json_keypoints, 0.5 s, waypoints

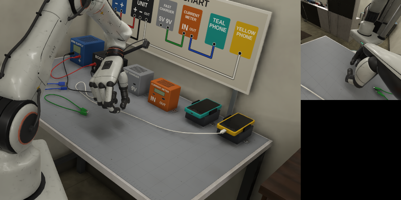R 456 271 79, 22 -32 -92, -79 -61 2, 6, tips 25 47 155, 25 86 157, 9 62 105, -14 57 94, -31 55 85. Base. Camera -3 -728 674, 45 78 -44, 89 -43 14
{"arm": {"points": [430.4, 309.1, 189.3, 466.6, 278.7, 78.3, 446.2, 263.0, 78.9], "thumb": [24.5, 46.9, 155.0], "index": [25.3, 86.0, 156.6], "middle": [9.1, 62.0, 105.3], "ring": [-14.2, 56.8, 93.5], "little": [-30.7, 55.1, 84.8]}, "base": [0.0, 0.0, 0.000]}

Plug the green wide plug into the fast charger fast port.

{"arm": {"points": [399.4, 358.4, 159.6, 428.3, 303.9, 56.0, 406.6, 291.4, 59.6], "thumb": [24.6, 46.9, 155.0], "index": [24.8, 85.7, 156.5], "middle": [8.9, 62.0, 105.0], "ring": [-14.3, 57.0, 93.7], "little": [-30.3, 55.0, 84.9]}, "base": [0.1, -0.1, 0.000]}
